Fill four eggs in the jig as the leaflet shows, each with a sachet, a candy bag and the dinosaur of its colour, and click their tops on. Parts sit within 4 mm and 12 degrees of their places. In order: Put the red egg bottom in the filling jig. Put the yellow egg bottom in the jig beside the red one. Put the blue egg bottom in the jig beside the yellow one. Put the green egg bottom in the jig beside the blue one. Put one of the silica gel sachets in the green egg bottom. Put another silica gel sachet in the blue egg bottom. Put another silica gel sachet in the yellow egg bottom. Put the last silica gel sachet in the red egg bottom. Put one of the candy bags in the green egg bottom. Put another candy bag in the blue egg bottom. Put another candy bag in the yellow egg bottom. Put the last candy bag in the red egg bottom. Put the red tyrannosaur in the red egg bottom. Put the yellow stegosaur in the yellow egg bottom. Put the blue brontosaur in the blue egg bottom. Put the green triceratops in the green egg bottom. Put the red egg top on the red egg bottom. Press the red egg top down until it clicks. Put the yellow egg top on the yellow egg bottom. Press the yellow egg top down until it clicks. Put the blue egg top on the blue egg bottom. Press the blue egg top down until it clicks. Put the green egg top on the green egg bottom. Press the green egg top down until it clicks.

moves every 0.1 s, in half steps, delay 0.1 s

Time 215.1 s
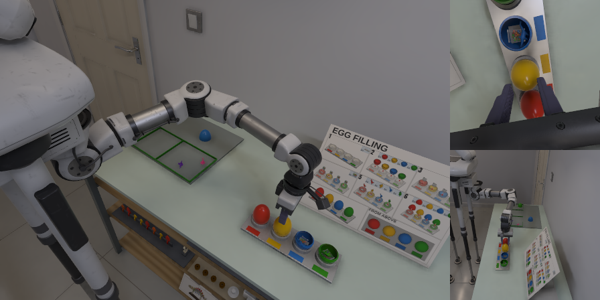C540 R553667368499600500444500417025e484601425

hold
hold
hold
hold
R500506500
R500512500
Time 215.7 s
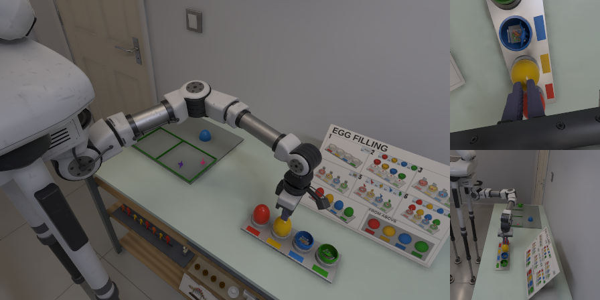C540 R553667368500600500444500417008e484602425

R500516500
R500516500
R500522500
R500526500
R500526503
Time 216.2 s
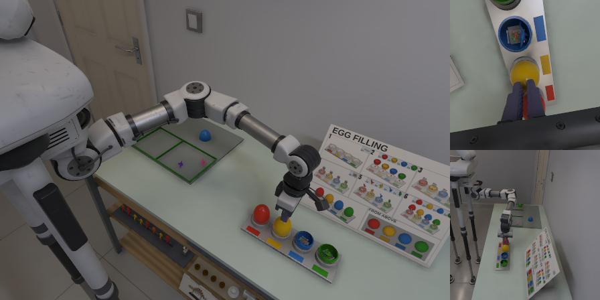C540 R553668368500600500444500417008e484602425

R499526501
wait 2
R500508503
R500488503
R497454509
R486424520501502499540
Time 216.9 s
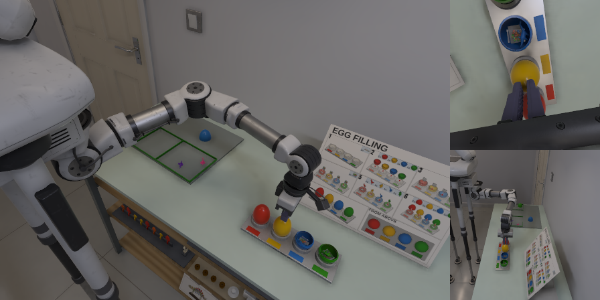C540 R553665369499600500444499417008e483601425

R465436557501502499540
R447472593500502500540
R436496616499502501540
R434500619499504501540
R434498616500504500537
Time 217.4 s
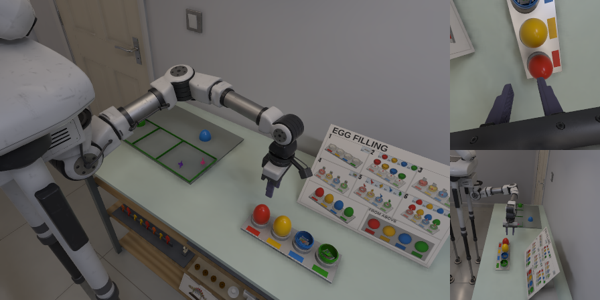C540 R540657391500600500442500418053e466595442

R434500616
R434502616501502501500e404510560
R434502616e404510552
R434500616499504501500
R432500618
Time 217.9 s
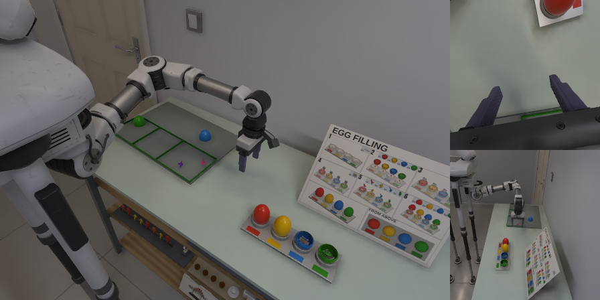C540 R524656420500600500440500420075e441596457

R432502618501504501500
R434504616
R434508616500504500500
R434514616
R435520615500502500500
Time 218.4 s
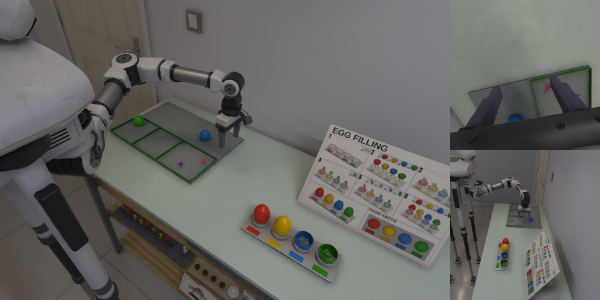C540 R507658449500600499438500422075e417599463

R436526613501502501500
R435532612501502501500
R435536609501502501500
R440536600500502500500
R450534588500502500500
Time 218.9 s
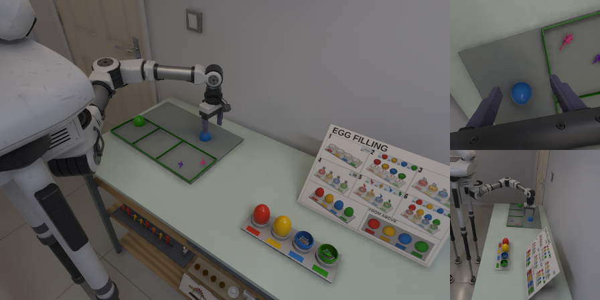C540 R491666477500600499436500423075e402604464

R463526562
R476516540501502501500
R488508522
hold
hold
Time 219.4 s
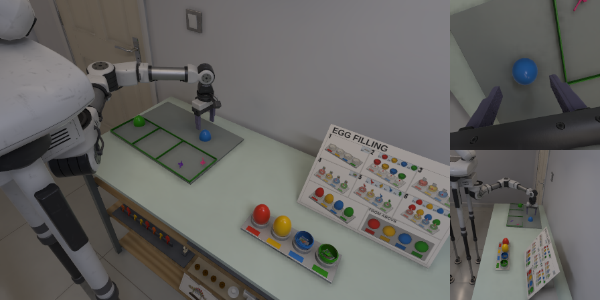C540 R485670486500600500435499424075e399607463

hold
hold
R500512500500504500494
R500526500500508500500
R500546500500508500500
R500558500501506499500
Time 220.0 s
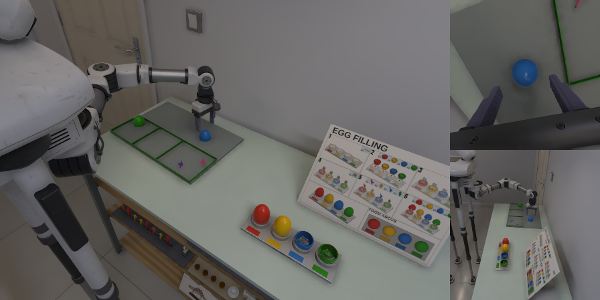C540 R486674486500600500433500426069e399609464

R499558499
R499548501
R500536500
R500526500
R500514500
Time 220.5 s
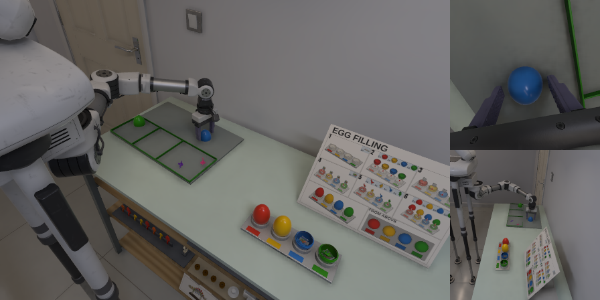C540 R486686486500600500431500427069e399615464

hold
hold
R500500500500500500480
hold
hold
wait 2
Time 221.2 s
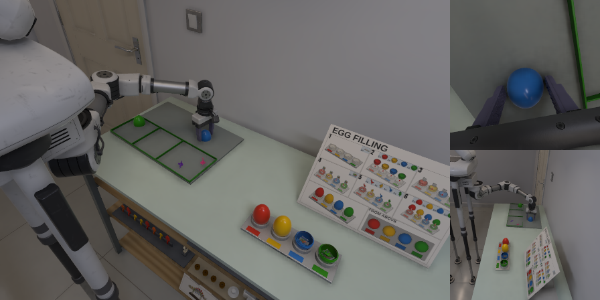C540 R485686486500600500431500427054e399615464

hold
hold
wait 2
R500482500
R500458500
R500424500
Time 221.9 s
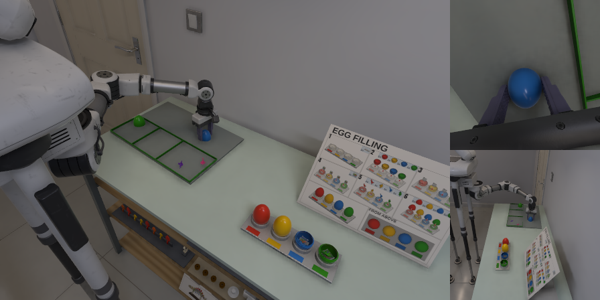C540 R485684486500600500432500427050e399613464

R504400493
R522396468
R541410440499498501500
R561446409499496501500
R571478391e558492503
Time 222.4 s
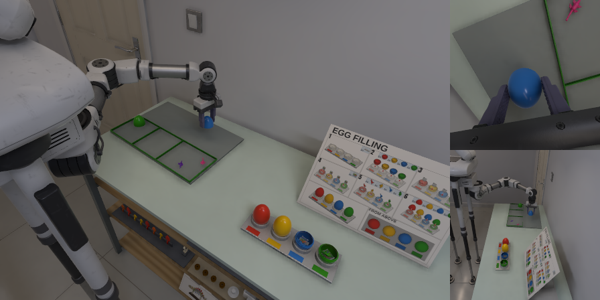C540 R490662479500600500432500426050e403601463

R578498381500496500500e567502503
R578500381499496499500e576496498
R578500381499496499500e583492494
R578500381500496500500
R578500381500496500500
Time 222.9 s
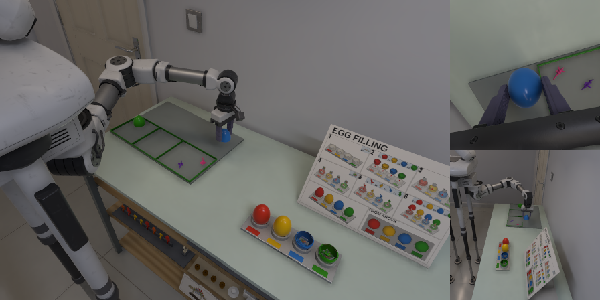C540 R509661449500600500435500424050e423600462

R578502381500496500500
R578500381499496499500
R578500381499496499500
R576500382500496500500
R576500382500496500500
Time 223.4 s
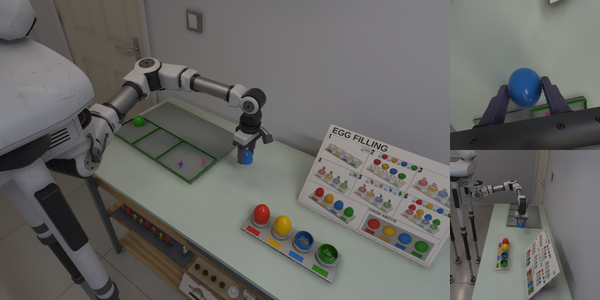C540 R529661419500600500438500422050e450599454

R578500381500496500500
R578500381499496499500
R576500379500496497500
R575500381500496497500
R575498381500496500500
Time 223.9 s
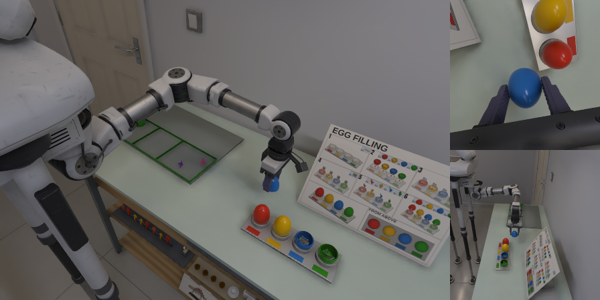C540 R548661389500600500441500420050e475599435

R575498384500496500500
R570500392499496499500
R560500405499496499500
R545500430
R531500453
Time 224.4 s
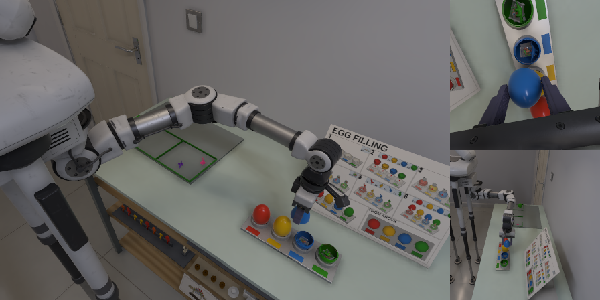C540 R565661362499600500444499417050e492602411

R516500480
R506500494
hold
hold
R501514501
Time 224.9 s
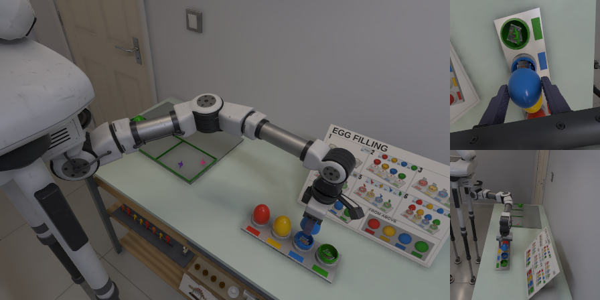C540 R568661358499600500444499417050e493602407

R501530501501500499500
R501552501
R501562501
R500558503
R500544500
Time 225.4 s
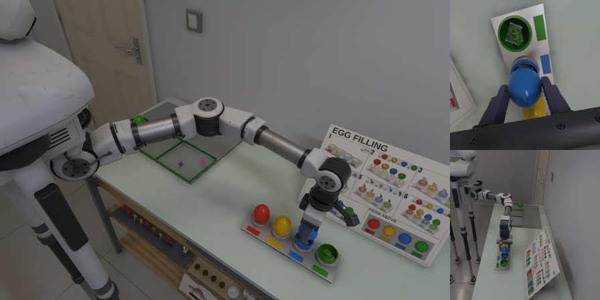C540 R569671358500600500444500417051e494608408

R500532500
R500522500500500500513
R500512500
hold
hold
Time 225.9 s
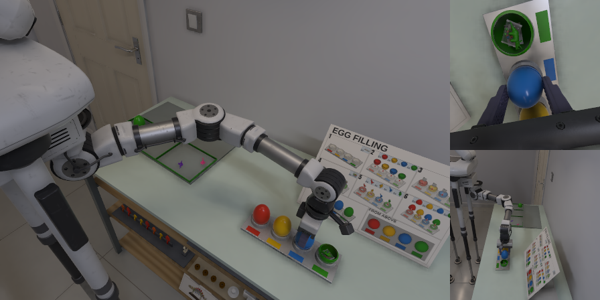C540 R568677358500600500444500417060e494610408

hold
hold
R500488500
R500476500
R500460500
R499454499500500500460
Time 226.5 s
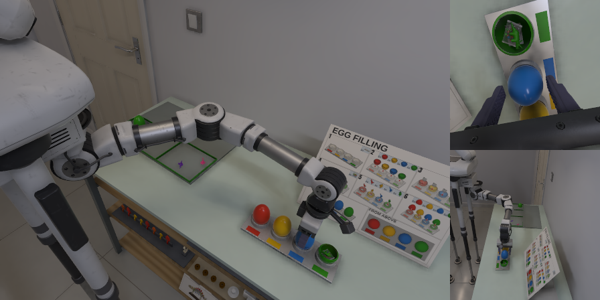C540 R568674358500600500444500417065e494608408

R500456500500500500460
R500468500500500500460
R500484500
hold
R500500500500500500461
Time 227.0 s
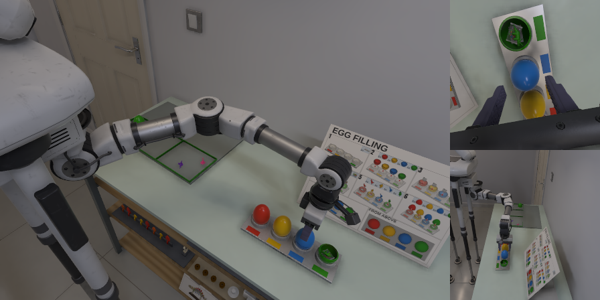C540 R568666358500600500444500417048e493605408

R500500500500500500468
hold
hold
hold
hold
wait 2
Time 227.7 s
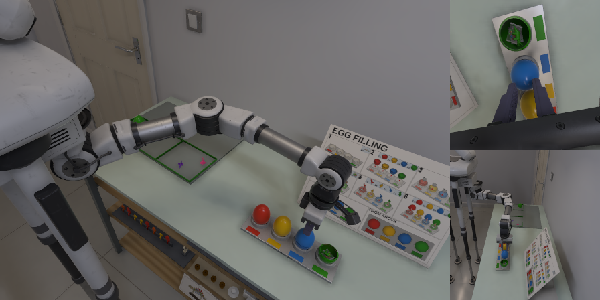C540 R568666358500600500444500417018e493605408

hold
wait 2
R500504500
R500508500
R500514500
R500516500
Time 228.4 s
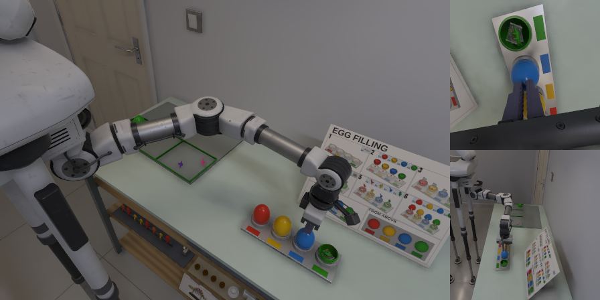C540 R568667358500600500444500417007e494605408

R500518500
R500524500
R501526501
hold
hold
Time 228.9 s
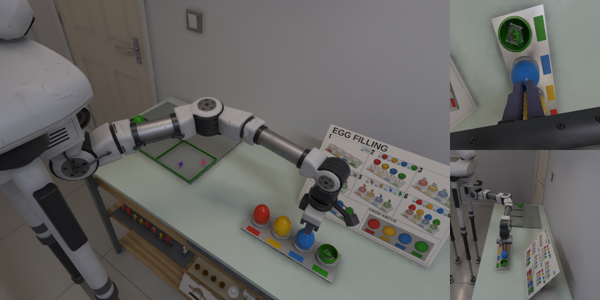C540 R568668358501600500444500417007e494606408

R499506501
R497482503
R488448513499498501500
R471422528500494500540
R439440558500488500540
R413476580500486500540
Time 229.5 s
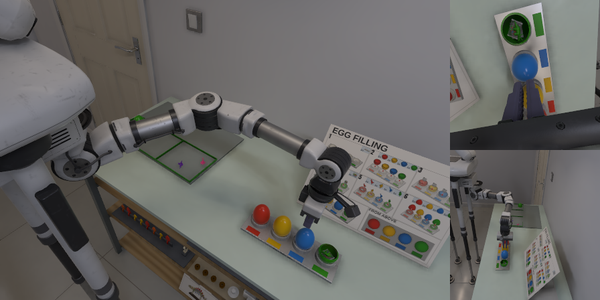C540 R565658362500600500446500416008e489599415

R398500599499484501540
R395502599499482501540
R395500599501482501530e403494601
R395500599501482501500e395494593
R394502600500482503500
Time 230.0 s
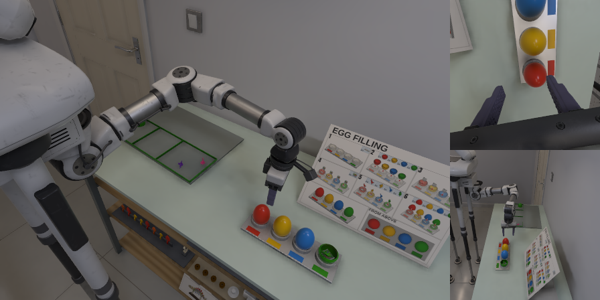C540 R539656385501600500459501409074e465595443

R392502602499482501500
R392500599499482501500
R392500599499482501500
R394502600500482503500
R394502600501482501500
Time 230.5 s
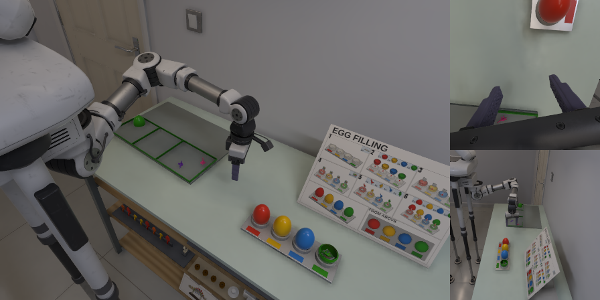C540 R512656410501600499473500404074e432594459

R394502600501482501500
R394500600500482500500
R394500600499484501500
R392500599500484503500
R393500597501482501500e368514479
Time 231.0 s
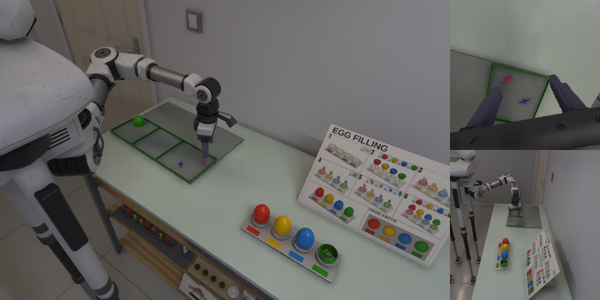C540 R486656435500600499488500401074e396595461

R393500597501482501500
R393500597500482500500
R392500599499482501500
R393502597500482500500
R393502597501482501500
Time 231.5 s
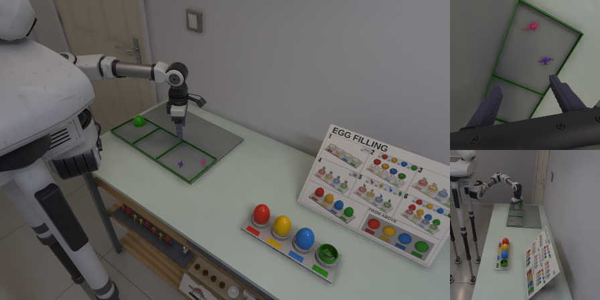C540 R459656459500600499504499400074e367598451

R393506597501484501500
R393510597501484501500
R395518596500482500500
R395524596500482500500
R396530594501482501500
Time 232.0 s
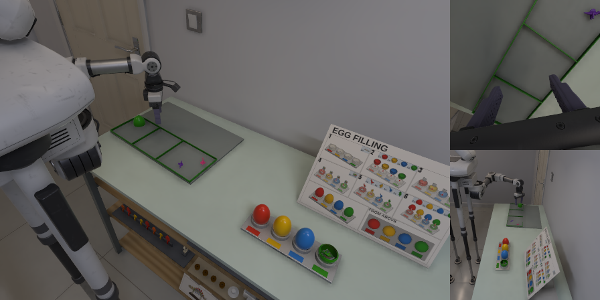C540 R433659484501600500519499402074e352602442

R399536592501484501500
R406538584501484501500
R418536574501486501500
R439528555501490501500
R461520538500494500500
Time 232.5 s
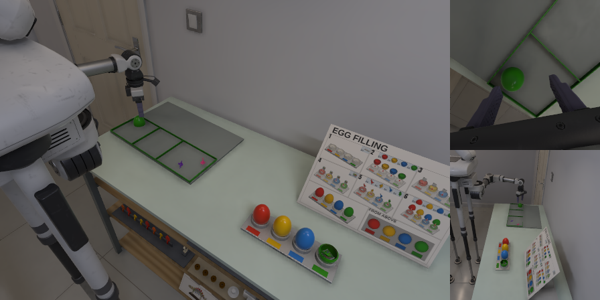C540 R409668505500600500532500405074e348608439

R482510519
hold
R503500500501500501500
hold
R500500500
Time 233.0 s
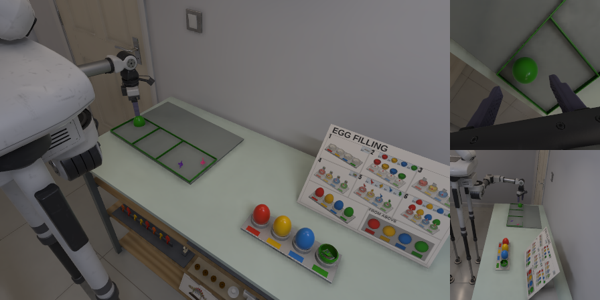C540 R406670508500600500534500406074e348608440

R500506500500500500493
R501518499
R504536498
R501554499
R501560499e500538503
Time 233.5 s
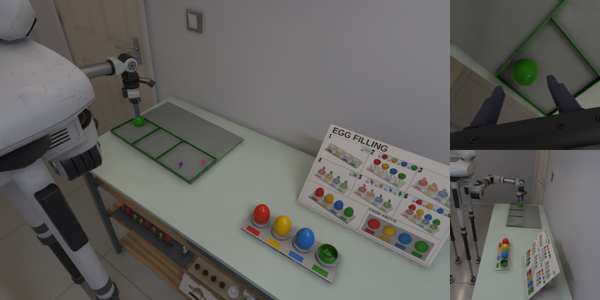C540 R406674508500600500534500406067e348611440

R500552500
R500542500
R500532500
R500520500
hold
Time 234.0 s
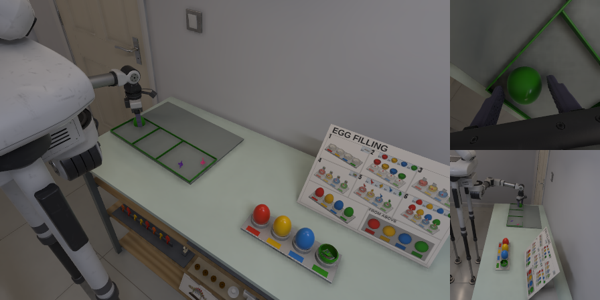C540 R406686508500600500534500406067e348617440

hold
R500500500500500500481
hold
hold
hold
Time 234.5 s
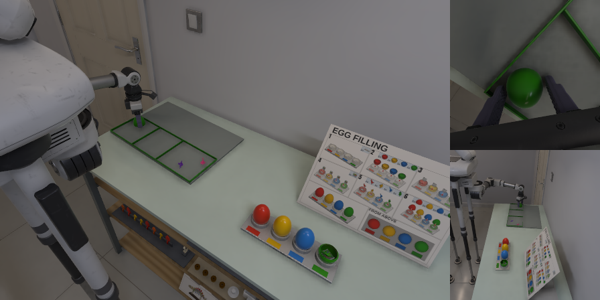C540 R406686508500600500534500406055e348617440

hold
hold
hold
hold
R500482500
R500458500
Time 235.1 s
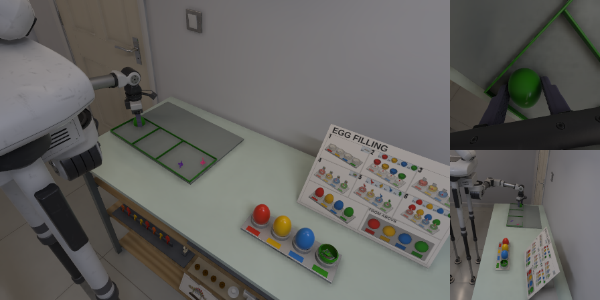C540 R406685508500600500534500406050e348617440

R500424500
R507400496
R529396475500504500500
R555410451500508500500
R582446429500512500500
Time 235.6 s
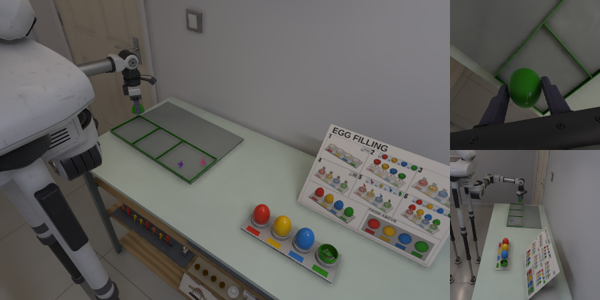C540 R412663503500600500531500405050e348605439

R598478414500514500500
R608498407499516499500
R607502405499516499500
R607502405500516500500
R607502405500516500500e548498537
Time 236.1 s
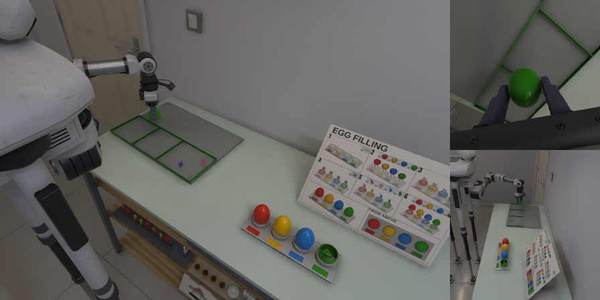C540 R437661480500600501519501402050e355602444

R607500405499516499500e559502542
R607500405499516499500
R607500405499516499500
R608500404500516500500
R608500404500516500500
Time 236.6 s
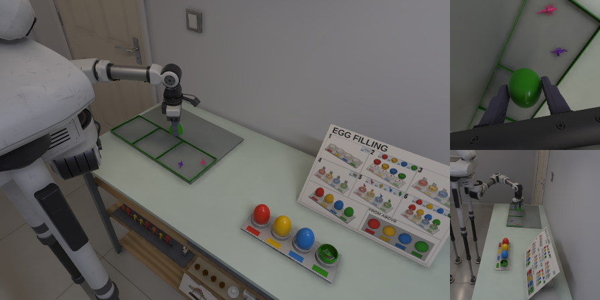C540 R463661456500600500505500400050e374600455

R607500405500516500500
R607500405499516499500
R607500405499516499500
R608500404499516499500
R607500403500516500500
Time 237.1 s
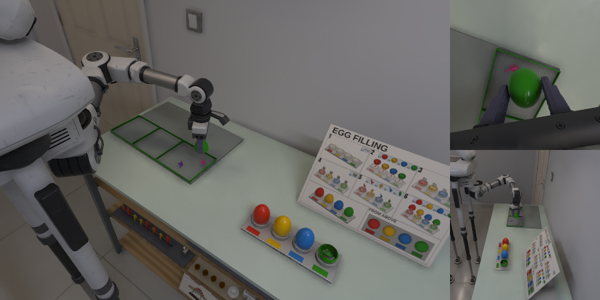C540 R490661433500600500491500400050e406597463

R605500404500516500500
R605500404500516500500e640506484
R605498404499516499500
R605500404499516499500
R605500404500518497500
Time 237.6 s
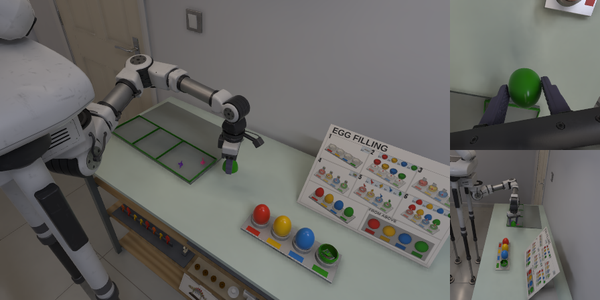C540 R517661408499600500477500403050e441598457

R605500404500518497500
R605498404499516499500
R604500406500516500500
R604500406500516500500
R605500407500516497500
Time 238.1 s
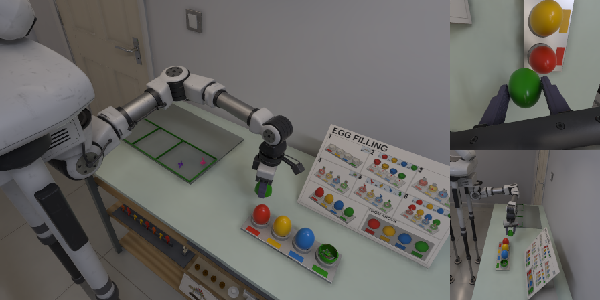C540 R543661384499600500463500407050e472599438

R605498407500516497500
R605500407500516497500
R605500407500516500500
R602500410499516499500
R593500417500514497500
